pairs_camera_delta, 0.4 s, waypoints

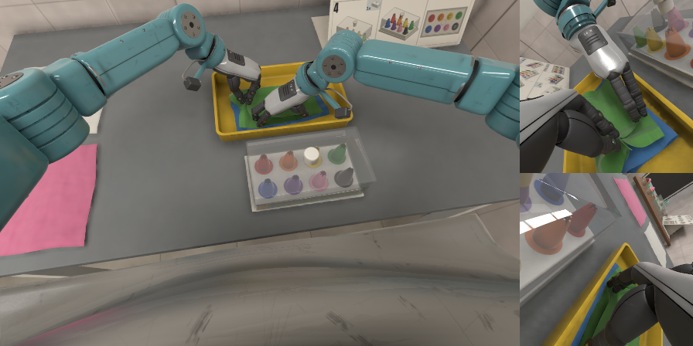R 55 -139 631, 9 17 98, -99 15 6, 96, tips 15 -12 123, 21 106 124, 4 107 125. L -34 -188 629, 2 41 91, -98 20 -7, 0, tips 16 -38 126, 22 -51 126, 3 -48 126. Base. Head -9 66. Camera 544, 0 -41 -91

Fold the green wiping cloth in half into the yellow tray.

R: position x=+1 y=+1 z=+2 rotation rx=+0.0 ry=+0.6 rz=-0.3 thumb thumb_x=+0 thumb_y=+0 thumb_z=+0 index index_x=+1 index_y=+0 index_z=+0 middle middle_x=+0 middle_y=+0 middle_z=+1 | L: position x=-1 y=-6 z=+0 rotation rx=+0.4 ry=+0.0 rz=+0.0 thumb thumb_x=+0 thumb_y=-10 thumb_z=-3 index index_x=-1 index_y=+7 index_z=-3 middle middle_x=+1 middle_y=+3 middle_z=-2 | base forward=+0 left=+0 turn_left=+0.0 | head pan=-0.1 tilt=+0.0
